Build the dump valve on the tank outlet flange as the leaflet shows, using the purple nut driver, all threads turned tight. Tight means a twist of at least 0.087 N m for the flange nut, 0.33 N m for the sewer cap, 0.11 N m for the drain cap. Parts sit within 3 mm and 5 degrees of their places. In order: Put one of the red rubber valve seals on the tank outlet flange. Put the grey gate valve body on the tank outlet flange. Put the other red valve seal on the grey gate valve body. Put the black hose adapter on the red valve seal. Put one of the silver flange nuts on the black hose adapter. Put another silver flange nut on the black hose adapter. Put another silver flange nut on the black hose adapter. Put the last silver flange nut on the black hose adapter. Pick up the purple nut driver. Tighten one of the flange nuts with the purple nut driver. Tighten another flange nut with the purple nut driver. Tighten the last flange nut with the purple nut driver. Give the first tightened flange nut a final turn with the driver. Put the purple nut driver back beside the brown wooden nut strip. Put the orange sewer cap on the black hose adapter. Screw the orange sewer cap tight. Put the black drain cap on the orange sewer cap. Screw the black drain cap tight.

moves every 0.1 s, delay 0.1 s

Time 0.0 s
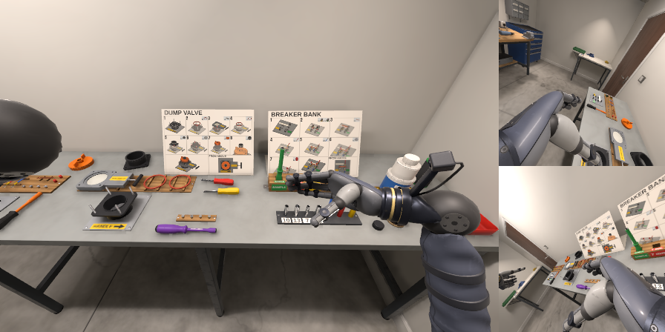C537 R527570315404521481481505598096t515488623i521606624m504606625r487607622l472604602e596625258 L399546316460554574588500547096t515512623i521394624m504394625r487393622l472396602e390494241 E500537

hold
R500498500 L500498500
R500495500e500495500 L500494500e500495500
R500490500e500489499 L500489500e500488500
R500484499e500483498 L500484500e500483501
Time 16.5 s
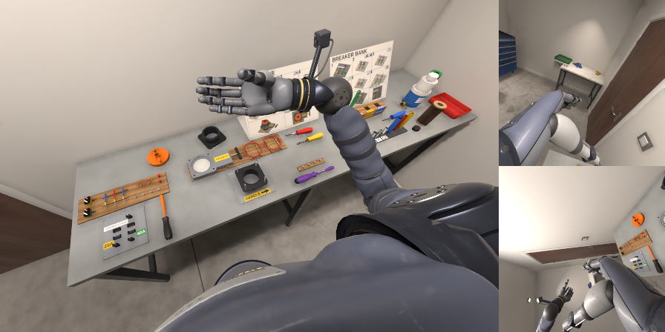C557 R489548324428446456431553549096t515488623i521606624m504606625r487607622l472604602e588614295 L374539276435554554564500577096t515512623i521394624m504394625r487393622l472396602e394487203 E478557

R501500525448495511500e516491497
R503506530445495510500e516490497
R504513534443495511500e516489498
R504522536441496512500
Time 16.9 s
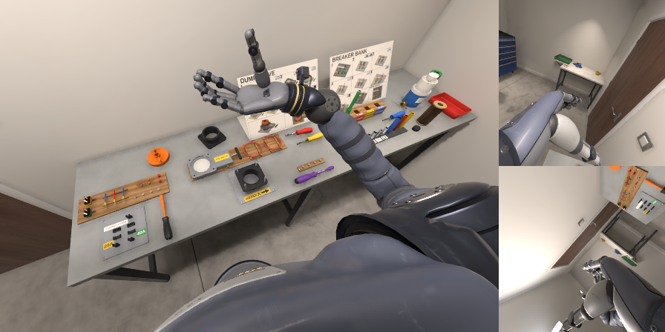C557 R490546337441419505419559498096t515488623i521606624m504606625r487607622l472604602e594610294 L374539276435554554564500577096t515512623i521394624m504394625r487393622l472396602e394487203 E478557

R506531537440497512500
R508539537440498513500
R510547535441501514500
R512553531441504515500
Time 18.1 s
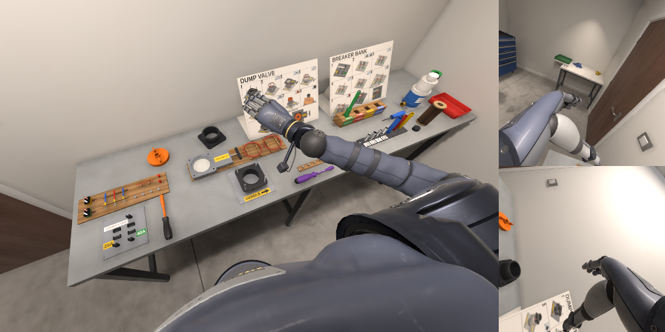C557 R510611370480555581419444518096t515488623i521606624m504606625r487607622l472604602e612595291 L374539276435554554564500577096t515512623i521394624m504394625r487393622l472396602e394487203 E478557

R528542493472520509500e507489500
R527536491477519507500e506490500
R525531491481517505500e505492500
R522525492485515504500e504494500
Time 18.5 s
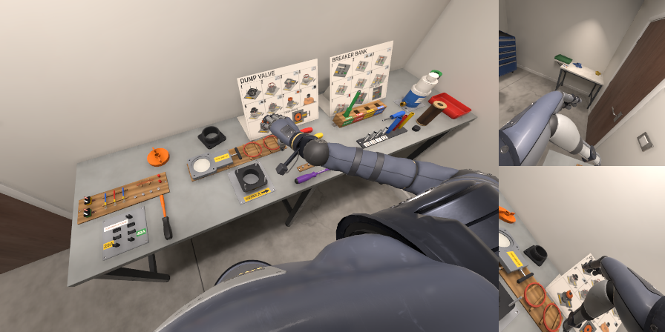C557 R523633367489584554440451564096t515488623i521606624m504606625r487607622l472604602e615590290 L374539276435554554564500577096t515512623i521394624m504394625r487393622l472396602e394487203 E478557

R518520493488513503500e503495500
R513515494491510502500e502496501
R508509496494506501500
R504504498497503500500
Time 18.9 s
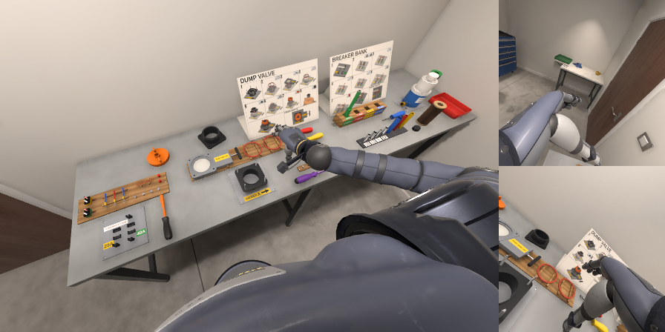C557 R532644362494593536460465585096t515488623i521606624m504606625r487607622l472604602e616588290 L374539276435554554564500577096t515512623i521394624m504394625r487393622l472396602e394487203 E478557

hold
hold
hold
Rr500499500
Ri501500500m501500500r500482501l500495503
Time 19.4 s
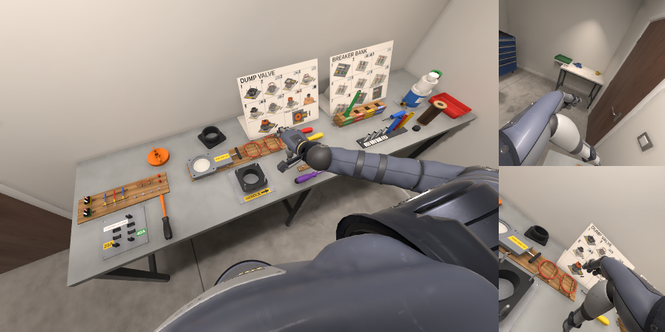C557 R533645362495594533462467587096t515488623i521606624m504606625r487607622l472604602e616588290 L374539276435554554564500577096t515512623i521394624m504394625r487393622l472396602e394487203 E478557

Ri502500500r501452490l503467506
Ri502500500m502500500r502439461l507440489
Rr502459450l507445459
Rr501485464l502474455
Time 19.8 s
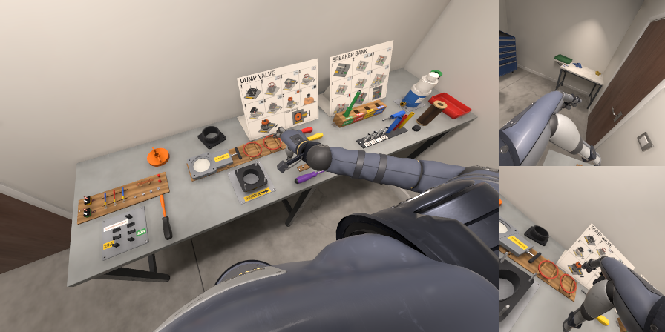C557 R533645362495594533462467587096t515488623i523605624m505606625r488555607l476566607e616588290 L374539276435554554564500577096t515512623i521394624m504394625r487393622l472396602e394487203 E478557

Rr501498483l501496475
Rl500501491
R500501501t500503501i500494501m500497500r500500495l501500496
R494505506t500511501i500485501m500488500
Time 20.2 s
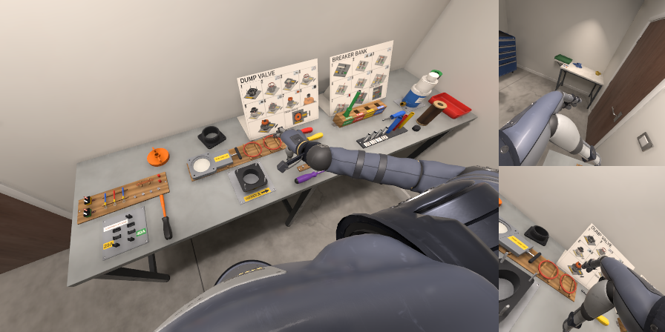C557 R533645362495594533462467587096t515488623i523605624m506606625r490540568l479539562e616588290 L374539276435554554564500577096t515512623i521394624m504394625r487393622l472396602e394487203 E478557

R485509513499500500500t500512501i500486500m500488500
R475516522497500500500t500512500i501489500m500488500
R467521529495500500500t500511500i501488500m500488500
R463525532493500500500t500513500i500487500m500488500
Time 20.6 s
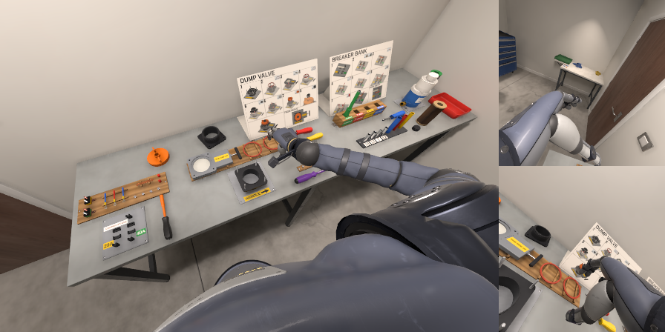C557 R526650369495595530462470588072t515503624i524587625m506591625r490540566l479539560e610595294 L374539276435554554564500577096t515512623i521394624m504394625r487393622l472396602e394487203 E478557

R463526532491500500500t500513500i500488500m500488500
R469532528485500498500t500511500i500488500m500488500
R476538523481500496500t500510500i500488500m500488500
R486535514485500496500t500509500i500495500m500488500e465501523
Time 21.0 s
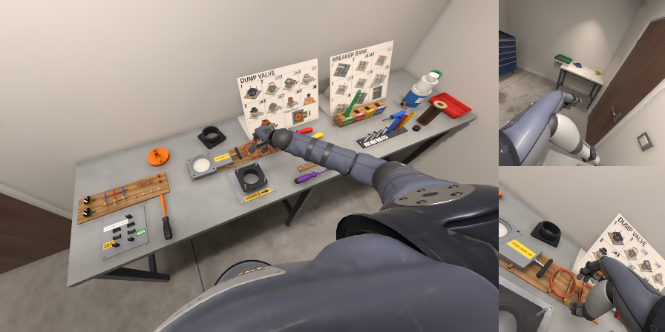C557 R513661380496599516462483591044t515516624i524573625m506577625r490540566l479539560e591605305 L374539276435554554564500577096t515512623i521394624m504394625r487393622l472396602e394487203 E478557

R494526505491500497500t500510500i500496500m500495500
R500514501t500503500m500495500
R501505500499500500500t500504500
Rt500504499i499497499m500497499l500500499
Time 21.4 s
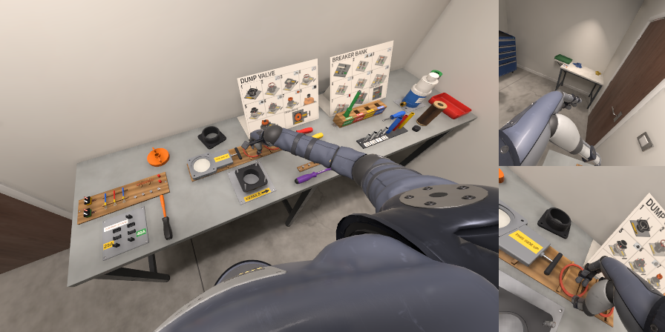C557 R509673383500600501462500592024t515526625i524565626m506566626r490540566l479539560e580606311 L374539276435554554564500577096t515512623i521394624m504394625r487393622l472396602e394487203 E478557

Rt500502500i500499500m500499500
Rt500501500
Ri500501500
R500501500
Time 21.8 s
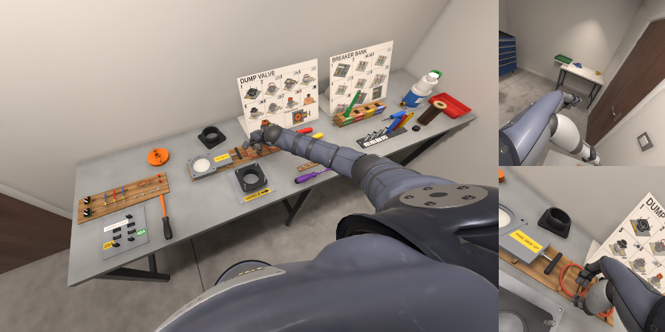C557 R509673383500600500461500592020t515529624i524564625m506564625r490540566l479539559e580606311 L374539276435554554564500577096t515512623i521394624m504394625r487393622l472396602e394487203 E478557

R500507499
R500515498500501500500
R500520499
R500520500
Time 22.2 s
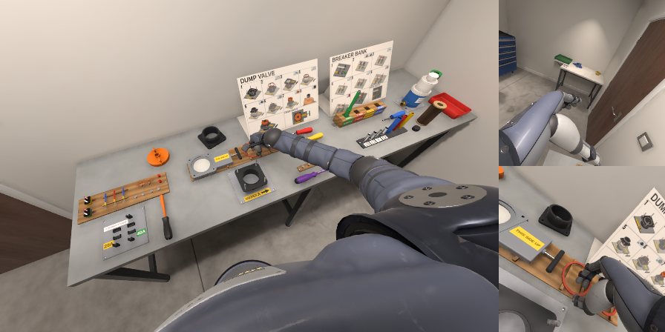C557 R509676383500600500462500592020t515529624i523564625m506564626r490540566l479539559e579607311 L374539276435554554564500577096t515512623i521394624m504394625r487393622l472396602e394487203 E478557

R500517500
R500513499
R501507499
hold
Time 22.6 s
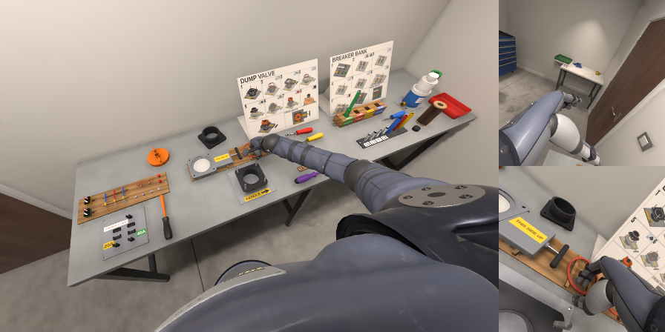C557 R509684383500600500462500593020t515529624i523564625m506564626r490540566l479539559e576609310 L374539276435554554564500577096t515512623i521394624m504394625r487393622l472396602e394487203 E478557

R500500500
hold
Rt500503500i500498500m500496500
Rt500505500i500496500m500495500
Rt500505500m500494500
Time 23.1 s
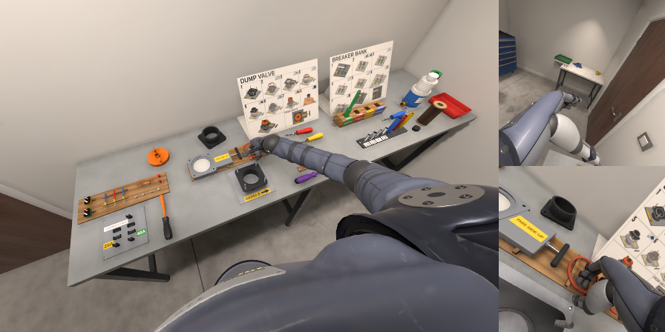C557 R509684383500600500462500593017t515531624i523563625m506562626r490540566l479539559e576610309 L374539276435554554564500577096t515512623i521394624m504394625r487393622l472396602e394487203 E478557

R500500500t500505500i500496500m500494500
Rt500504500i500496500m500494500
Rt500504500i500496500m500494499
Rt499500500i500496500m500499499
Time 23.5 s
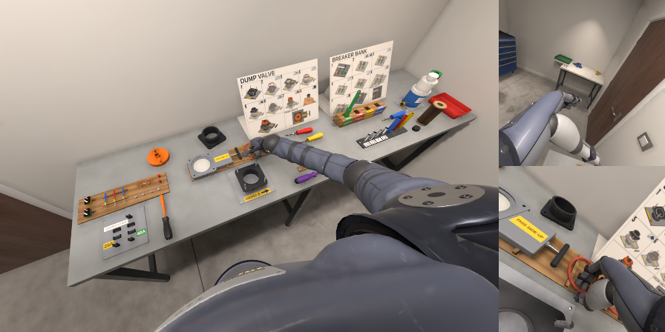C557 R509684383500600500462500593006t515536625i523558625m506555626r490540566l479539559e576610310 L374539276435554554564500577096t515512623i521394624m504394625r487393622l472396602e394487203 E478557

Ri500495500
Rt500505499i500499500m500497499
Rt501511497i499499499m500495499r500501498l500501499
Rt501515495i499497498m500493497r500500497l501500497
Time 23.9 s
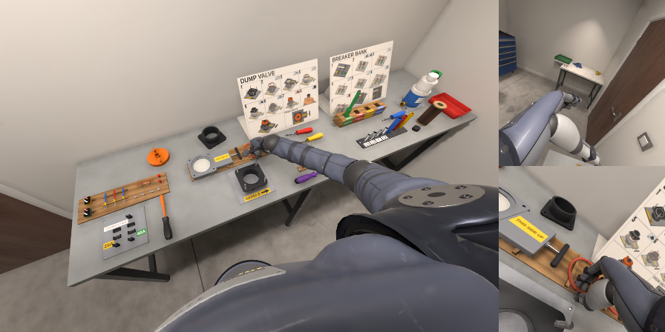C557 R509684383500600500462500593005t515535625i524555626m506555625r490540566l479539559e576610310 L374539276435554554564500577096t515512623i521394624m504394625r487393622l472396602e394487203 E478557

Ri499496498r500500497l501500497
Ri499494498m499492497r500500497l501501497
Rt501512496r500500497l501501498
Rr500500497l500500498
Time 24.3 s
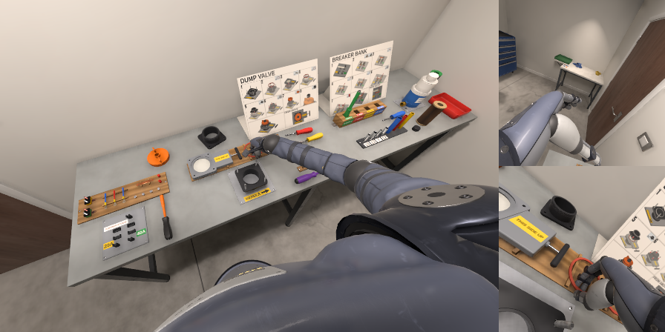C557 R509684383500600500462500593003t516537624i523556625m507554626r490540562l479540555e576610310 L374539276435554554564500577096t515512623i521394624m504394625r487393622l472396602e394487203 E478557

R500499500i499495498m499493496r500501497l500500498
R500492500
R500482500r500501498l500501498
R500469496499500500500
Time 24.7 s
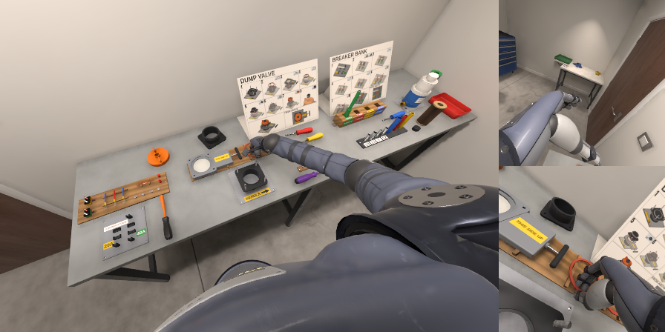C557 R509682383500600500462500593003t516537624i523556625m506554626r490541559l479540553e576609310 L374539276435554554564500577096t515512623i521394624m504394625r487393622l472396602e394487203 E478557

R500461491
R499457484499500499500r500501499l500501499
R499458476498500499500e520487502
R498469466e520490497
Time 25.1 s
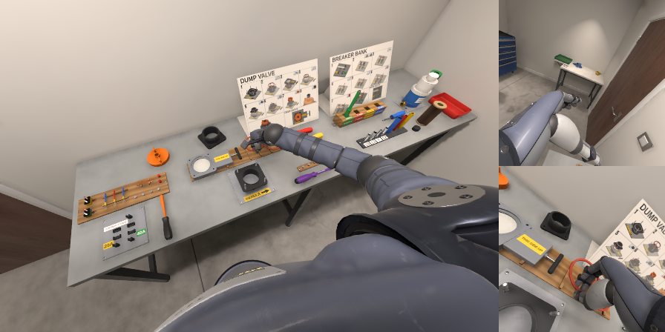C557 R509666378501600499462501593003t516537624i523556625m506554626r490541557l478541552e583605310 L374539276435554554564500577096t515512623i521394624m504394625r487393622l472396602e394487203 E478557

R498482457498500499500t500512496r499501499
R497494450
R497499449498500499500
R497502449
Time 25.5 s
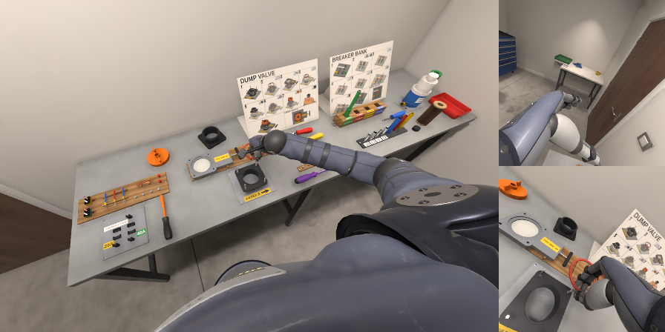C557 R508659362501600498463503593003t516537624i523556625m506554626r490542556l478542551e591603307 L374539276435554554564500577096t515512623i521394624m504394625r487393622l472396602e394487203 E478557

R498502452498500500500
R498506464
R499509479
R499508491
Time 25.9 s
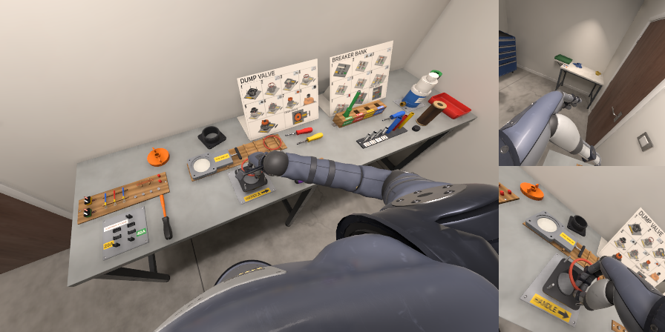C557 R507660342502600496463504593003t515537624i523556625m506554626r489542556l478542551e594606300 L374539276435554554564500577096t515512623i521394624m504394625r487393622l472396602e394487203 E478557

hold
hold
hold
hold
R498508499499499498500
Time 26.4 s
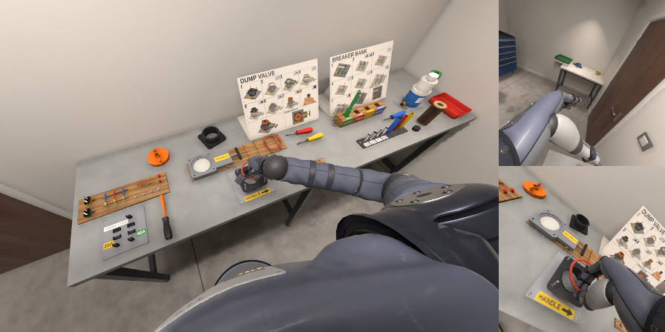C557 R507662340502600495463505593003t515537624i523556625m506554626r489542556l478542551e594607299 L374539276435554554564500577096t515512623i521394624m504394625r487393622l472396602e394487203 E478557

R496516499499499497500
R496520500499500497500e490506501
R497518500e493505501
R498514500500500499500
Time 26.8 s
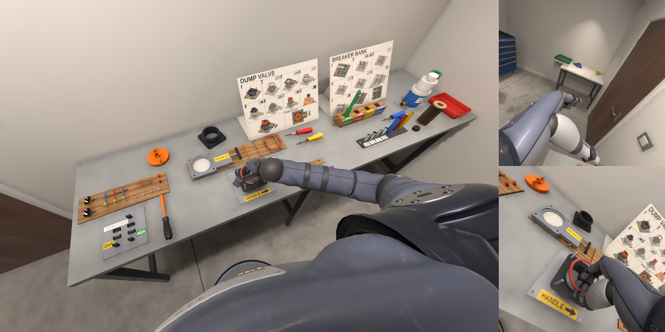C557 R506667340505600494462507592003t515537624i523556625m506554626r489542556l478542551e591609299 L374539276435554554564500577096t515512623i521394624m504394625r487393622l472396602e394487203 E478557

R500510500
R501509500
R500508499
R500505499m500492496
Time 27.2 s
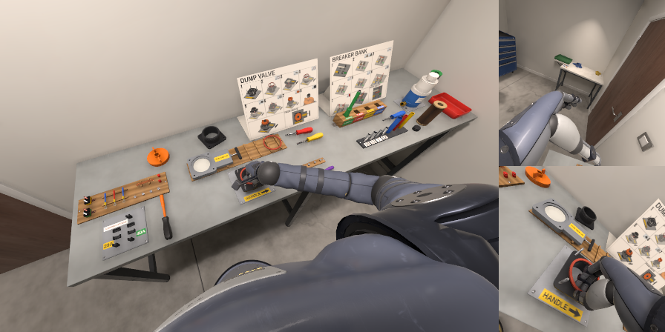C557 R505672340506600494462508592003t515537624i523556625m506554626r489542556l478542551e589611298 L374539276435554554564500577096t515512623i521394624m504394625r487393622l472396602e394487203 E478557

R500502500
hold
hold
Rt500506498i500498499m499496498
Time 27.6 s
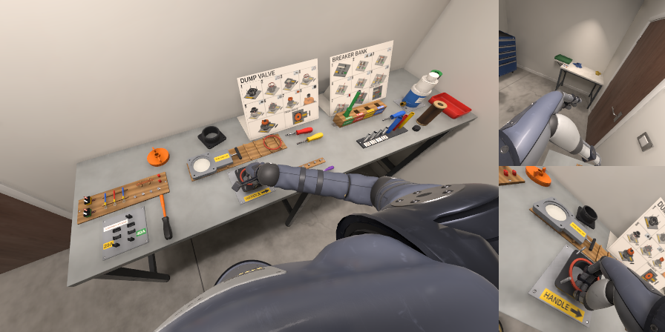C557 R505673340506600494462508592003t515537624i523556625m507553625r489542556l478542551e589611298 L374539276435554554564500577096t515512623i521394624m504394625r487393622l472396602e394487203 E478557

Rt500501500i500500501m499500500
Rt500499500i500502500m500502500
Rt500498500i500503500m501503500
Rt500497500i500505500m501504500
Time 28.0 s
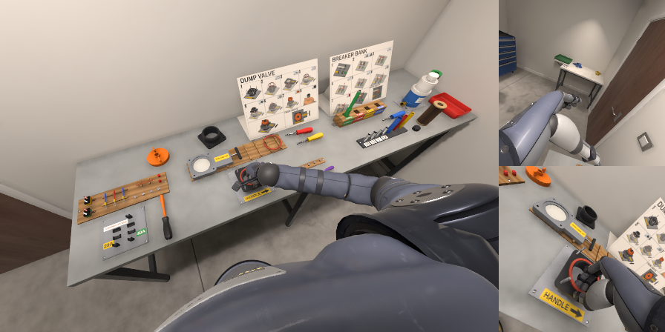C557 R505673340506600494462508592006t515535625i523557625m506555626r489542556l478542551e589611298 L374539276435554554564500577096t515512623i521394624m504394625r487393622l472396602e394487203 E478557

Rt500496500i500505500m500506500r500499502l500499501
Rt500498500i500502500r501497503l500500503
Rr500499506l500499504
Rr500499504
